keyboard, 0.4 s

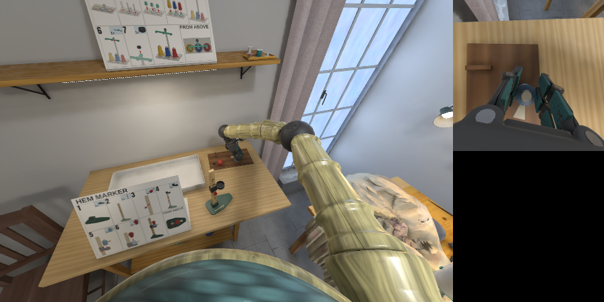R 91 755 770, 43 90 -4, -10 1 -100, 34. Camera 819, 0 67 74, 100 0 0

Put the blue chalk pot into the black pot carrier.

> a7 r32 s27 e11 x34
